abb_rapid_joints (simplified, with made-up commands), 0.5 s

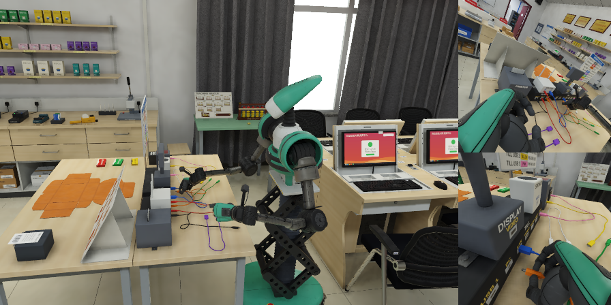R joints 26 11 -29 84 -26 -90 123, 575 -228 23, 52 1 -86, 2 -100 0, 0, tips 18 35 106, 19 56 108, 7 45 62, -10 43 56, -22 42 51. L joints -4 32 29 107 101 -84 12, 395 288 217, -14 -91 -40, -99 15 1, 10, tips 17 -29 106, 17 -65 108, 7 -44 74, -10 -40 66, -21 -39 59. Torso joints 299. Base. Camera 587 1536 934, -16 -92 -35, -99 16 3
T_ROB_R: MoveAbsJ [26.0,11.4,-28.6,84.2,-26.2,-89.6,122.9], v10, fine, tool0;
T_ROB_R: g_MoveTo 0.3;
T_ROB_R: Set_thumb [17.6,35.4,106.3];
T_ROB_R: Set_index [18.9,56.4,108.4];
T_ROB_R: Set_middle [6.5,45.0,62.5];
T_ROB_R: Set_ring [-10.5,43.2,55.6];
T_ROB_R: Set_little [-22.1,41.7,50.9];
T_ROB_L: MoveAbsJ [-3.8,32.0,29.5,107.4,100.9,-83.7,12.3], v10, fine, tool0;
T_ROB_L: g_MoveTo 9.7;
T_ROB_L: Set_thumb [17.3,-29.5,106.1];
T_ROB_L: Set_index [17.5,-64.7,108.0];
T_ROB_L: Set_middle [6.6,-43.7,74.2];
T_ROB_L: Set_ring [-9.7,-40.1,66.1];
T_ROB_L: Set_little [-21.2,-38.7,59.5];
Set_torso [299.0];
Set_base [0.0,0.0,0.0];

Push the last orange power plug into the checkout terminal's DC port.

T_ROB_R: MoveAbsJ [26.3,11.2,-28.5,83.7,-26.2,-89.3,122.8], v10, fine, tool0;
T_ROB_R: g_MoveTo 0.4;
T_ROB_R: Set_thumb [18.6,43.5,101.3];
T_ROB_R: Set_index [19.8,47.4,102.5];
T_ROB_R: Set_middle [6.5,45.0,62.6];
T_ROB_R: Set_ring [-10.3,42.7,55.6];
T_ROB_R: Set_little [-21.7,41.6,50.9];
T_ROB_L: g_MoveTo 10.2;
T_ROB_L: Set_thumb [16.5,-29.2,106.1];
T_ROB_L: Set_index [17.4,-64.5,108.0];
T_ROB_L: Set_middle [6.6,-43.9,73.6];
T_ROB_L: Set_ring [-9.8,-40.1,65.7];
T_ROB_L: Set_little [-20.6,-38.8,58.8];
Set_base [0.0,0.2,0.0];
